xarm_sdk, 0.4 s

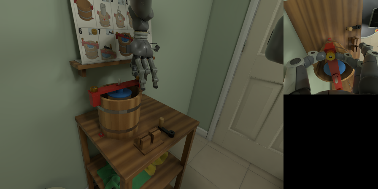R 588 153 224, -4 1 -100, -100 8 4, 24, tips 0 -25 158, 30 95 176, 0 22 161, -30 94 176. Base. Camera 56 491 438, 75 -51 -42, -54 -84 5
arm.set_servo_cartesian([587.8, 153.2, 223.9, 177.6, 0.1, -94.7])
arm.set_gripper_position(133)
arm.move_thumb(0.0, -25.3, 158.1)
arm.move_index(30.3, 95.2, 175.5)
arm.move_middle(0.0, 21.8, 161.0)
arm.move_ring(-30.3, 94.2, 176.2)
base.move(0.0, 0.0, 0.0)

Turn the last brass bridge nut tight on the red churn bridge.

arm.set_servo_cartesian([587.4, 152.9, 223.6, 177.7, 0.2, -67.3])
arm.set_gripper_position(199)
arm.move_thumb(0.0, -30.3, 158.0)
arm.move_index(30.3, 105.2, 170.0)
arm.move_middle(0.0, 28.3, 160.4)
arm.move_ring(-30.3, 103.7, 171.2)
base.move(0.1, 0.0, 0.0)
